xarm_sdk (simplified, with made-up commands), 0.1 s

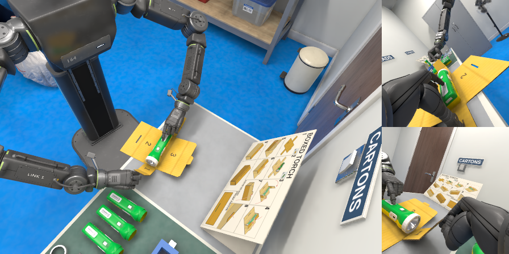R 545 -122 79, 9 60 -79, 73 50 47, 0, tips 18 37 68, 15 39 104, 5 37 63, -8 33 56, -18 33 50. L 465 90 30, 13 -35 -93, -33 87 -37, 58, tips 13 10 103, 13 -83 105, 5 -37 62, -8 -34 55, -18 -33 50. Base. Camera 865 -252 917, -34 41 -84, 69 72 8
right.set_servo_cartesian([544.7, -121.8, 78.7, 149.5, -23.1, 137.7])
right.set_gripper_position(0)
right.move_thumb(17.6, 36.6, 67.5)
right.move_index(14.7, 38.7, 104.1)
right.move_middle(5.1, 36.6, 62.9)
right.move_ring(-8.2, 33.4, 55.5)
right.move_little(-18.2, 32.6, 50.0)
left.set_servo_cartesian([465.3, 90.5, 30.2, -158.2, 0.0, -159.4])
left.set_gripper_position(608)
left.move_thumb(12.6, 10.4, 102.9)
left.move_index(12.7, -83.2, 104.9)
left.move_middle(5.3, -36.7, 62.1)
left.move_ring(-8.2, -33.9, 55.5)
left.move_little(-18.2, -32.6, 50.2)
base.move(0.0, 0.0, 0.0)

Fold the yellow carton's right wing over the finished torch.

right.set_servo_cartesian([536.0, -99.3, 91.1, 149.4, -23.2, 137.8])
right.move_thumb(17.6, 36.9, 67.4)
right.move_index(13.7, 43.6, 105.0)
right.move_middle(5.5, 36.8, 63.2)
right.move_ring(-8.2, 33.4, 55.4)
right.move_little(-18.1, 32.6, 49.9)
left.set_servo_cartesian([465.1, 91.4, 25.9, -159.0, -0.2, -159.5])
left.set_gripper_position(451)
left.move_thumb(12.6, 10.9, 103.5)
left.move_index(13.6, -75.2, 106.4)
left.move_middle(5.3, -36.6, 61.5)
left.move_ring(-8.9, -34.0, 55.2)
left.move_little(-18.0, -32.7, 50.2)
base.move(0.0, -0.1, 0.0)
